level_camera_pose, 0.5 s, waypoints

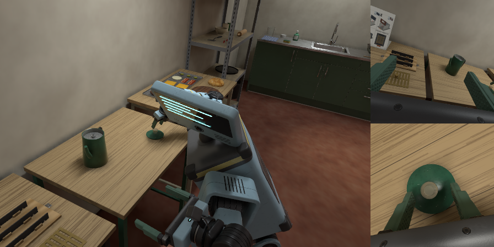R -93 817 1379, -31 92 26, 63 0 77, 58. L -25 514 465, -82 12 56, 54 -16 83, 110. Base. Camera 1699, 5 50 87, 100 -9 0
R477704595469592526563500577058 L494628366418512556554484583110 B500500500

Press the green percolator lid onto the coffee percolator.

R474715595469591526563500577058
